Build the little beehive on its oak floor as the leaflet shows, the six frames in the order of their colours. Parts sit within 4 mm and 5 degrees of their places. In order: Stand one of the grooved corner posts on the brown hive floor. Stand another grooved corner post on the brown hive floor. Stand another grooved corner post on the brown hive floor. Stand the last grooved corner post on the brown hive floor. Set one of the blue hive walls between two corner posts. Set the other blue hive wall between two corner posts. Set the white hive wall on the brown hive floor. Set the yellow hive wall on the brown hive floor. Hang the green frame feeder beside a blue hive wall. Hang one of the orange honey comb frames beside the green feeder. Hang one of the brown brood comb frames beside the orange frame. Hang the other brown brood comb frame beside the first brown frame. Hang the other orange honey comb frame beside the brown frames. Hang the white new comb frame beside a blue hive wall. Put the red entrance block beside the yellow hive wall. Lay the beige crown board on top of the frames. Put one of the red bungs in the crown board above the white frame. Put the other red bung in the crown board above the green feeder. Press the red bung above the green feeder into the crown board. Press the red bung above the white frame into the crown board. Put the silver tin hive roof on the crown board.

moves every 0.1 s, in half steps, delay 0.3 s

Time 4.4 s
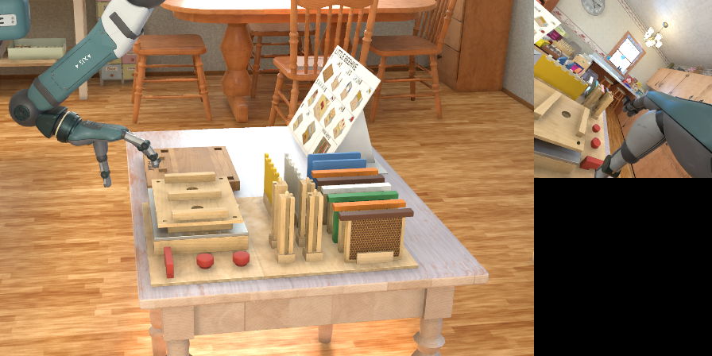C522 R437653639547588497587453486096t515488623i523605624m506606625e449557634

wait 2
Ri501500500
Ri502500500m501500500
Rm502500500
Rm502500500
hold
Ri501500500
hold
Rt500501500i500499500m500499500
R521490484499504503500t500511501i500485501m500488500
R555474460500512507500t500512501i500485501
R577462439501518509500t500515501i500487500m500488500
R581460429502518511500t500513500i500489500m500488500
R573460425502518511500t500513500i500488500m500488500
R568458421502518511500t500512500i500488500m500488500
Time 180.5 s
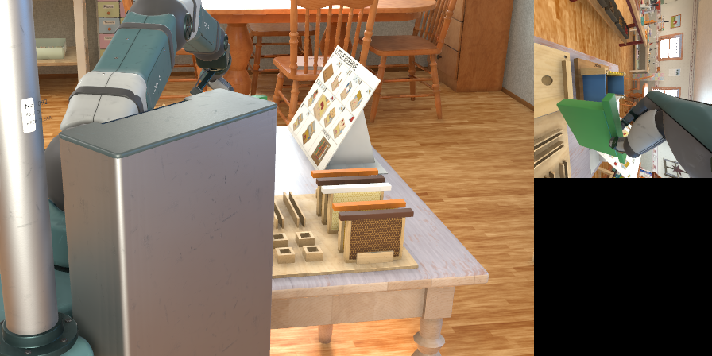C522 R487629690555575535447499585007t515530624i516560625m507545563e463563564

B522500499
B533500498
B543500498
B552500497
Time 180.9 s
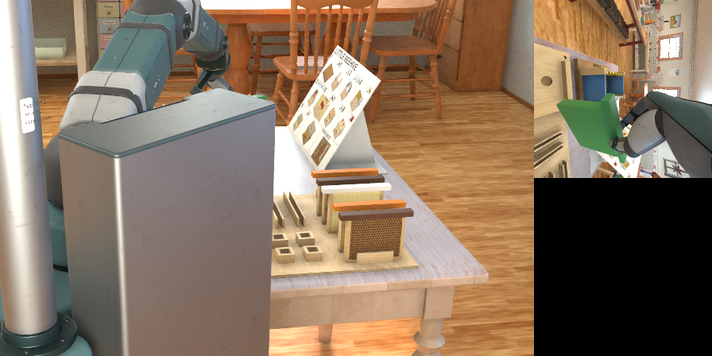C522 R487629690555575535447499585007t515530624i516560625m507545563e462563565

B559500497
B564500496
B567500496
B569500495
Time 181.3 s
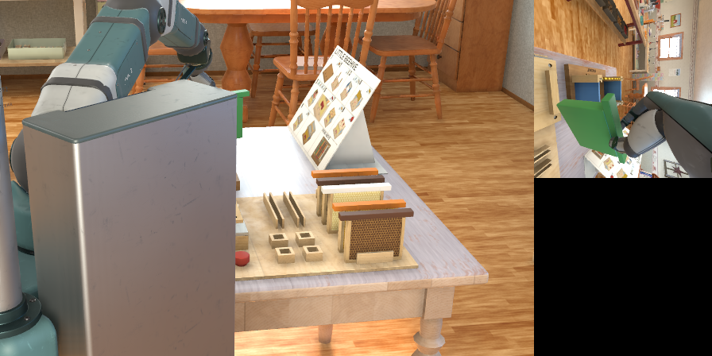C522 R475629701556575535448499585007t515530624i516560625m507545563e450563576

Rt502513496 B567500495
B564500495
B559500496
B553500496
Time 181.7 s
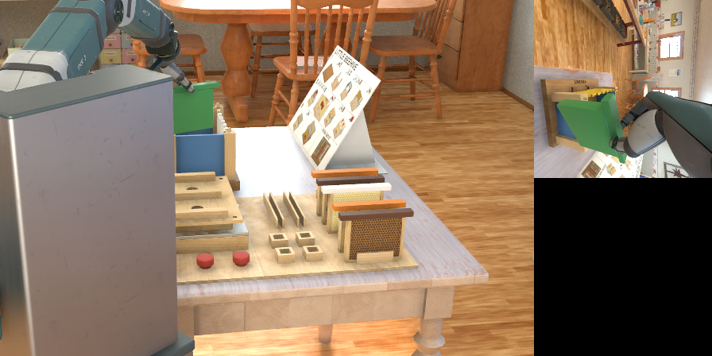C522 R456629720556575534449499586007t515530624i516560625m507545563e429563595

B544500497
B533500498
B522500498
B511500499
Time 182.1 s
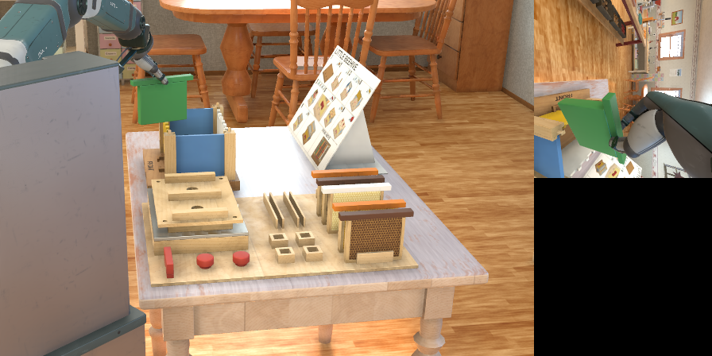C522 R440629736557575533450499586007t516530624i516560625m507545563e412563612

B507500498
B512500493
B523500486
B535499478
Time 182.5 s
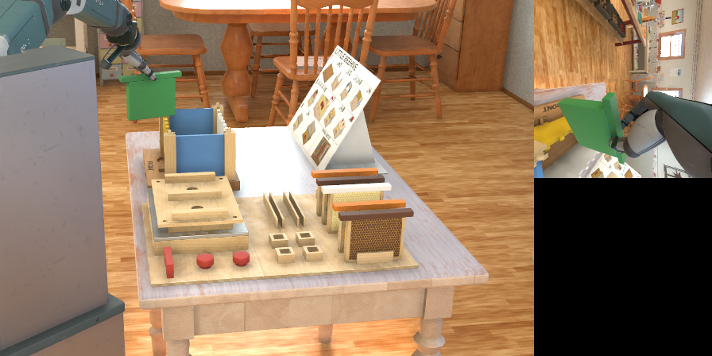C522 R433629743557575533450499587007t516530624i516560625m507545563e404563619

R499502503 B545499472
B553498468
B559498465
B564498461
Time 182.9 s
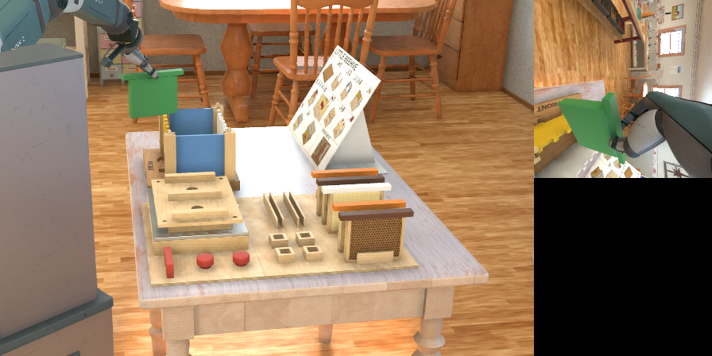C522 R435629748558575531453499588007t516530624i516560625m507545563e401563624

B568497460
B568497458
B566497461
B563498463
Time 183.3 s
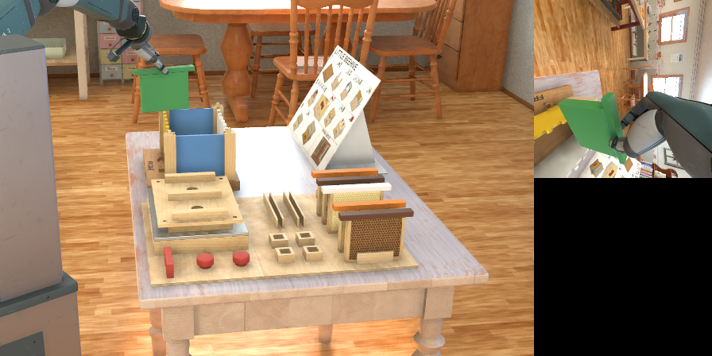C522 R440629760561575525463499593007t516530624i516560625m507545563e394563641

B558498466
B552498469
B543499474
B532499482
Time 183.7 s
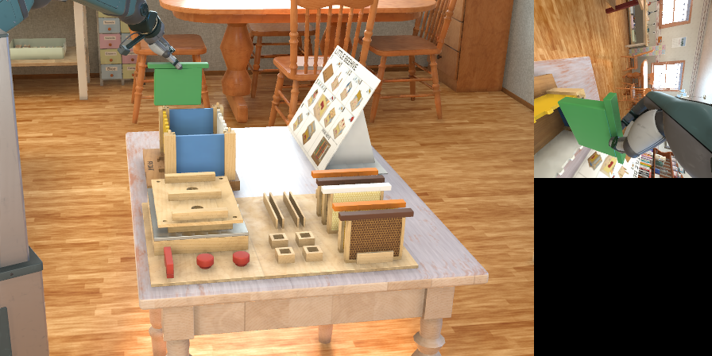C522 R448629774563575517474499597007t516530624i516560625m507545563e388563661

R499498498t500512497 B521499488
B510500494
hold
hold
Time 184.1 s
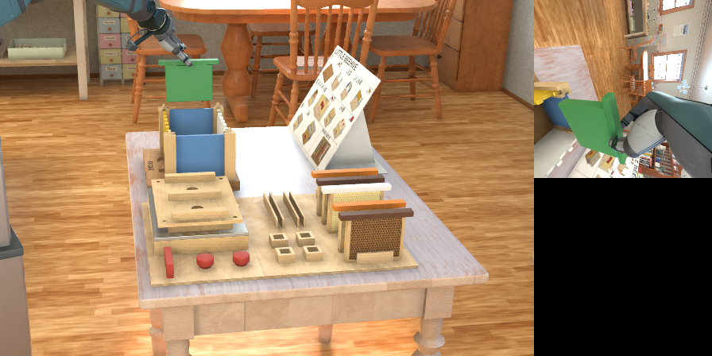C522 R454629783565575512482500598007t516530624i516560625m507545563e385563675

R499498498
hold
hold
hold
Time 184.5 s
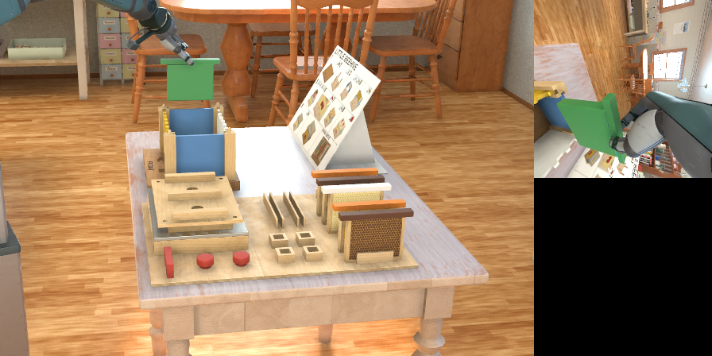C522 R454629784565575512483499599007t515530624i516560625m507545563e384563677

R503512498499500498500t501513496
R505524497496498498500
R503530498
R501530497
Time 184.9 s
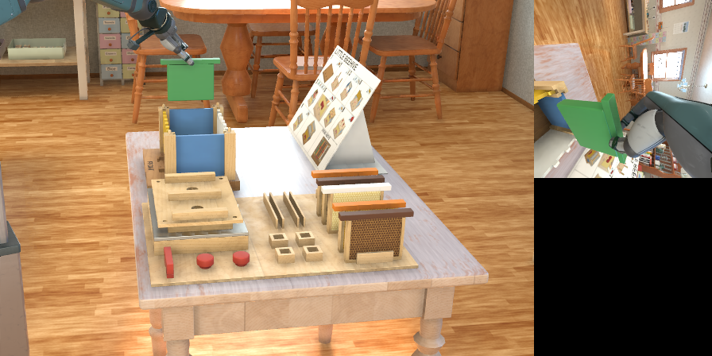C522 R454629784565575512483499599007t515530624i516560625m507545563e384563677

R499530498
R500530500
R500530500
R498528501
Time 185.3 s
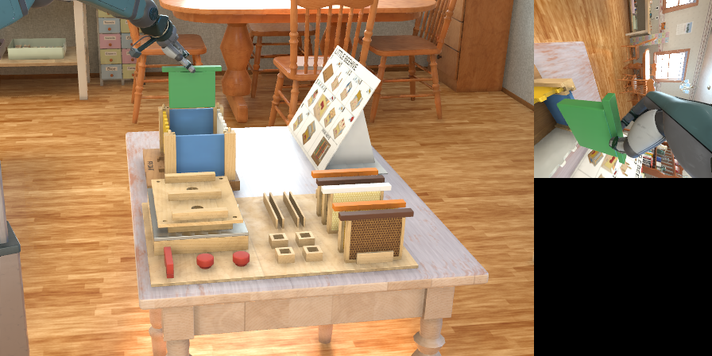C522 R455635784565575511482501598007t515530624i516560625m507545563e385566678

hold
R498506501
hold
hold
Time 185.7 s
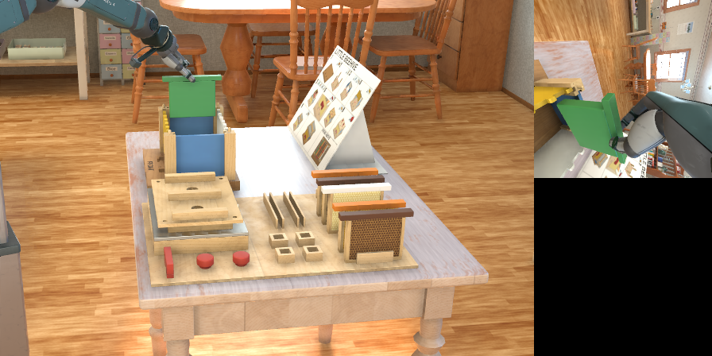C522 R455641784565575511482501598007t515530624i516560625m507545563e386570679

hold
hold
hold
R499496498
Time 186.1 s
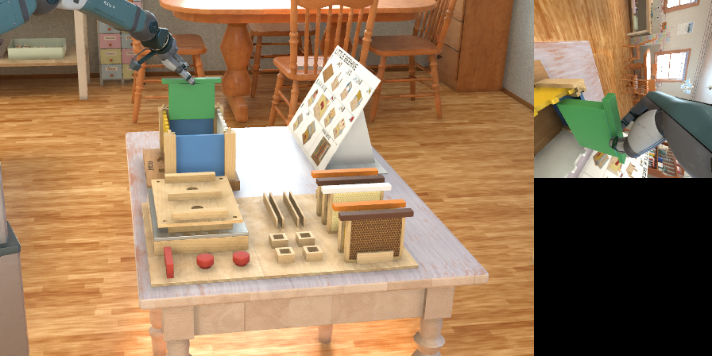C522 R455642784565575511482501598007t515530624i516560625m507545563e386570679

hold
hold
hold
R500530500502500499500
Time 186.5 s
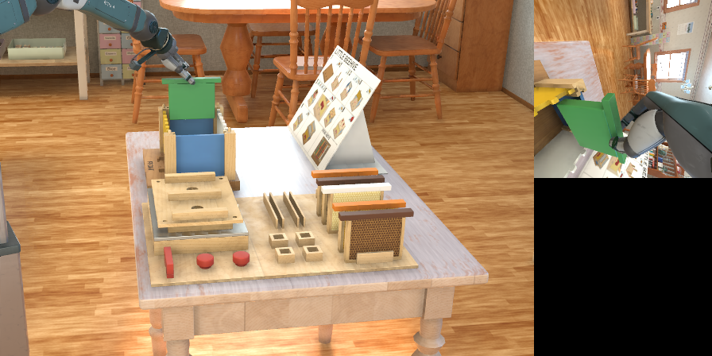C522 R455642784565575511482501598007t515530624i516560625m507545563e386570679

R501560497
R501574497503502501500
R500570500504502500500
R500558500
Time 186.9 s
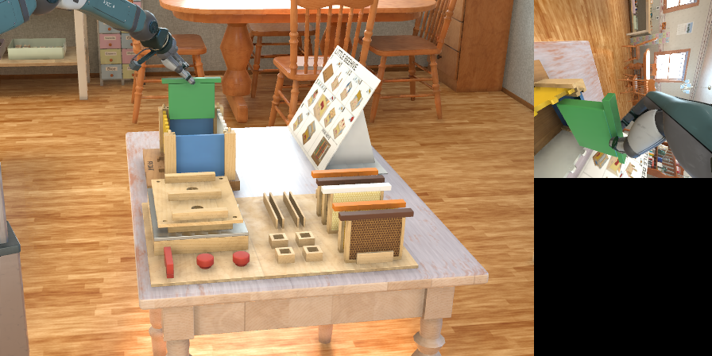C522 R455644784565575512482501598007t515530624i516560625m507545563e386571679

R499546498
R499526498
hold
R498498501
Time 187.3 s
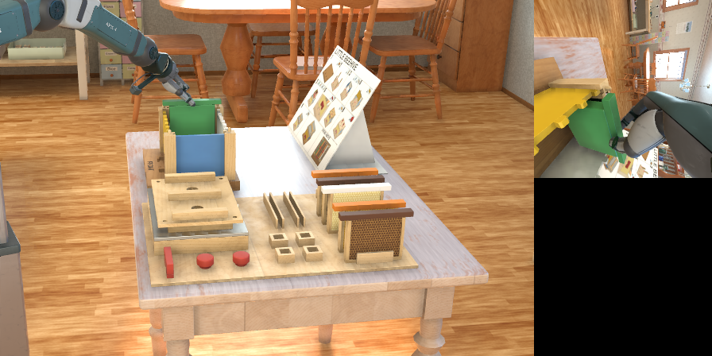C522 R455658783566574512483499599007t515530624i516560625m507545563e387580681

hold
R500500500
R500504500497500499500
R500506500496498500500
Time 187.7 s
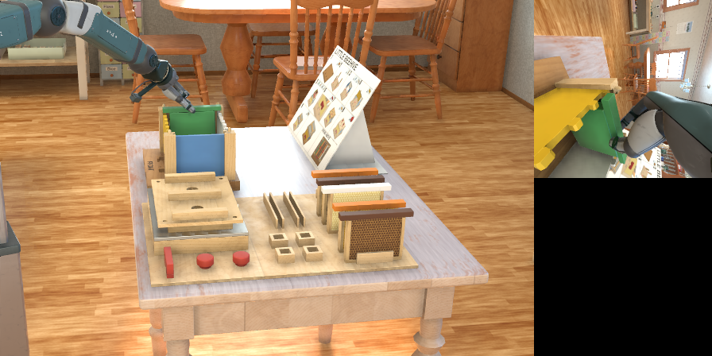C522 R455662783566574513483498599007t515530624i516560625m507545563e387582681

R499508503
R499508503498500501500
R500508500
R499508498
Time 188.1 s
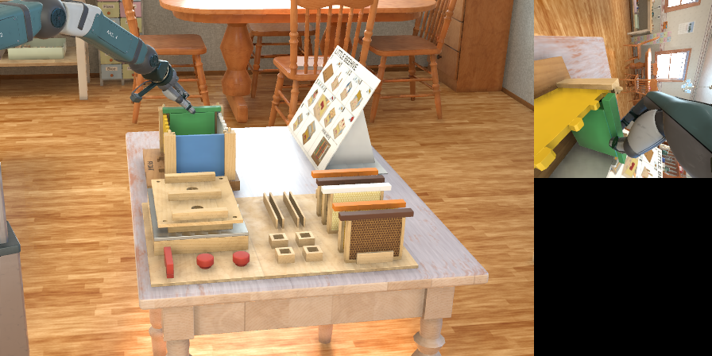C522 R455662783566574512482500598007t515530624i516560625m507545563e387583681

R500506500
hold
R500500500
hold
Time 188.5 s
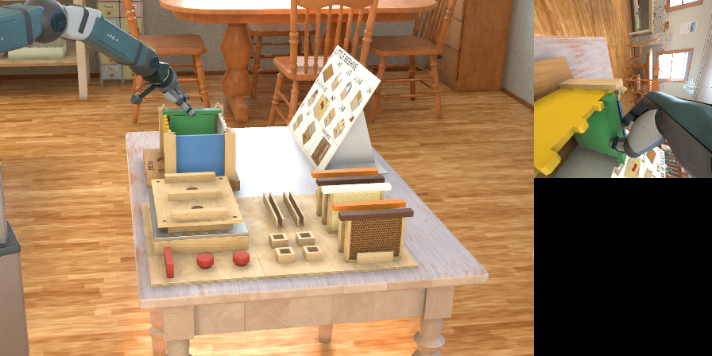C522 R455664784565575511482501598007t515530624i516560625m507545563e387585681

Rt501510498i501492498
Rt500503499i500497499
Rt500499500i500501500
Rt500497500i500503500
hold
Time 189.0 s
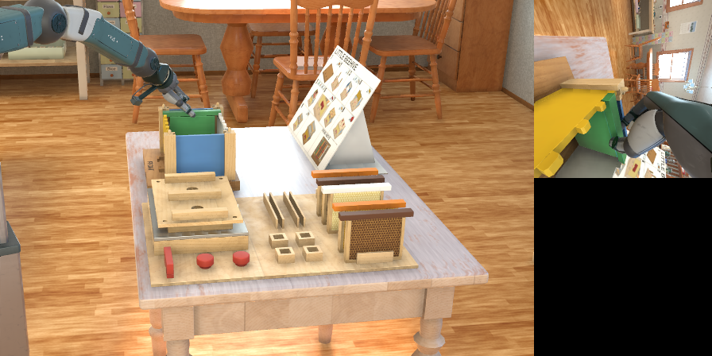C522 R455665784565575511482501598007t515530624i516560626m507545563e387586681

Rt500498500
Rt500501500
Rt500501500i500502500m500500502
R500498500
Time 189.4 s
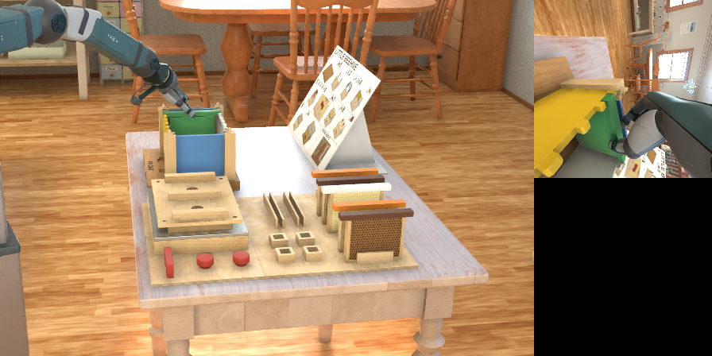C522 R455665784565575511482501598011t515528624i516563626m507545563e387586681

R500486500
R500472500m500499501
R500458500m500499501
R502448499m500498503
